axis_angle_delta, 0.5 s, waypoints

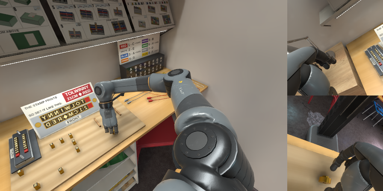R 511 -311 932, 20 -6 -98, -82 53 -20, 21, tips 17 21 123, 26 72 125, 6 44 74, -13 40 67. L 569 209 1302, 0 0 -100, -100 0 0, 96, tips 17 13 122, 29 -106 123, 6 -107 125, -18 -107 121. Base. Head -51 38. Camera 104 -67 1494, 50 -62 -61, -78 -63 0

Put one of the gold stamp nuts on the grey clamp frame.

right position: 1.2 -0.3 0.4; rotation: -0.27 0.36 -0.89 36.7; gripper: 2.0; thumb: 0.0 0.0 0.0; index: 0.0 0.0 0.0; middle: 0.0 0.0 0.0; ring: 0.0 0.0 0.0
left position: 0.0 0.0 0.0
base: 0.0 0.0 0.0
head: 0.2 0.0
